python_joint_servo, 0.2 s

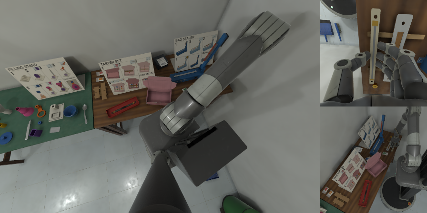R joints 82 50 7 110 -22 24 -53, 187 -477 45, 0 0 -100, 97 -26 0, 13, tips 0 -20 175, 30 17 178, 0 17 178, -30 17 178. Torso joints 890. Camera -12 128 913, 31 -19 -93, -51 -86 0
arm.servo_j([1.423, 0.871, 0.130, 1.924, -0.388, 0.420, -0.918])
arm.gripper.move(0.013)
arm.move_thumb(0.000, -0.020, 0.175)
arm.move_index(0.030, 0.017, 0.178)
arm.move_middle(0.000, 0.017, 0.178)
arm.move_ring(-0.030, 0.017, 0.178)
torso.move(0.890)

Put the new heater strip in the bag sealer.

arm.servo_j([1.424, 0.865, 0.132, 1.927, -0.388, 0.425, -0.920])
arm.gripper.move(0.000)
arm.move_thumb(0.000, -0.010, 0.172)
arm.move_index(0.030, 0.011, 0.176)
arm.move_middle(0.000, 0.011, 0.176)
arm.move_ring(-0.030, 0.013, 0.176)
